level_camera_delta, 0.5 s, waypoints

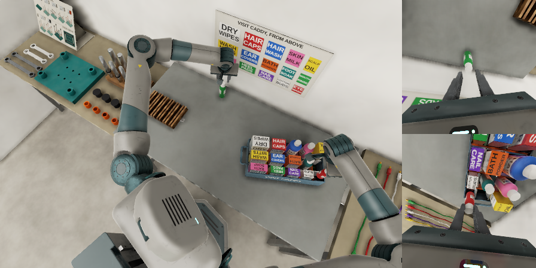R 518 922 259, 34 94 -5, 14 0 99, 24. L 92 934 770, 4 94 34, -99 0 14, 40. Base. Camera 1890, -3 90 43, 100 3 0

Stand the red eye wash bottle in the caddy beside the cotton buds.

R500554500500500501497 L500504500 B500500500
